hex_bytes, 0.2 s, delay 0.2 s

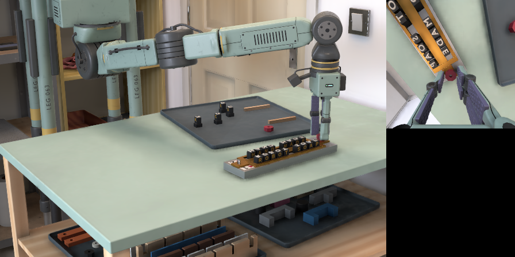R 299 484 1465, 0 100 1, -7 -1 100, 28. Base. Camera 534, -1 31 95, 100 2 0

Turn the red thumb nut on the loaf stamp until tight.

8037FF7F57F88022F2C40800800800
